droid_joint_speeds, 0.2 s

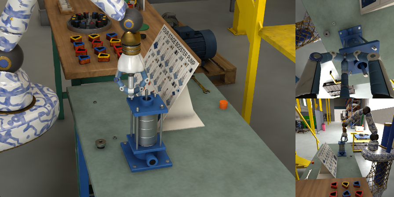R joints 24 17 -14 112 5 52 19, 389 -241 221, 0 0 -100, 50 -87 0, 8, tips 0 -11 132, 11 6 132, -10 6 132. Torso joints 570. Base. Camera -295 -1477 958, 46 76 -47, 86 -51 2

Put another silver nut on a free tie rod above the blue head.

[0.01, 0.02, 0.00, 0.03, 0.01, -0.05, -0.01, 1.00, 0.000, 0.000, 0.000, 0.000, 0.000, 0.000, 0.000, 0.000, 0.000, 0.000, 0.000, 0.000, 0.00]
